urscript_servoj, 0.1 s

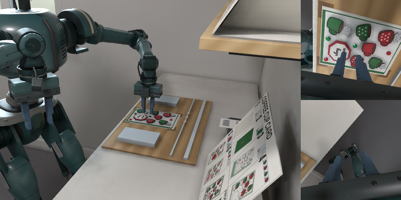R joints 79 61 -62 126 -83 108 -95, 350 -241 220, -1 0 -100, -34 -94 1, 45. L joints 56 69 -71 122 -107 85 -24, 360 291 49, 0 0 -100, 97 25 0, 23. Torso joints 380. Base. Camera 952 -687 588, -47 79 -39, 85 52 3
servoj([1.3816, 1.0606, -1.0848, 2.2071, -1.4437, 1.8889, -1.6521]) # right
rq_move(151) # right
servoj([0.9690, 1.2052, -1.2319, 2.1261, -1.8665, 1.4881, -0.4214]) # left
rq_move(202) # left
set_torso([0.380])
set_base([0.000, 0.000, 0.0000])

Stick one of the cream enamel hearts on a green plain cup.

servoj([1.3830, 1.0600, -1.0840, 2.2066, -1.4420, 1.8902, -1.6517]) # right
servoj([1.0510, 1.1319, -1.2470, 1.9247, -1.8251, 1.5050, -0.5522]) # left
